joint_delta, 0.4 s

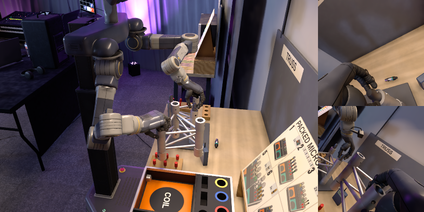R joints 88 40 -26 93 100 -113 -57, 344 -408 305, 34 38 -86, 57 64 51, 30, tips 15 22 124, 24 68 125, 6 65 125, -10 43 56, -22 42 51. L joints -3 89 -94 93 53 -100 112, 444 -71 237, 2 -1 -100, -96 -28 -1, 24, tips 15 -26 124, 24 -65 125, 6 -65 125, -10 -43 56, -22 -41 51. Torso joints 608. Base. Camera 500 -1184 861, -18 85 -49, 98 20 -2

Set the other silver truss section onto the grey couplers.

R478612366498648570525485t503530490i498489498m500488494r500500500l500500500 L525544546527542466477516t500507500i499490500m501491500r500502506l501502506 B500500500
